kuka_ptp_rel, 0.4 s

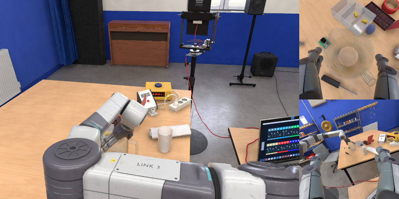R joints 39 39 -20 120 -72 57 -116, 467 -32 395, 12 99 -12, 95 -14 -27, 126, tips 0 -75 146, 12 74 147, -12 74 147. L joints 67 96 -65 98 -118 62 -27, 522 657 139, 35 43 -83, 77 -63 0, 126, tips 0 75 145, 12 -74 146, -12 -74 147. Torso joints 196. Camera -198 423 740, 87 11 -47, 13 -99 0

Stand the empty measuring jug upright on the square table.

R: PTP_REL {A1 0.05, A2 -0.03, A3 -0.05, A4 -0.07, A5 -0.02, A6 0.01, A7 0.00}
L: PTP_REL {A1 2.61, A2 4.28, A3 5.34, A4 6.11, A5 3.86, A6 7.60, A7 -1.45}
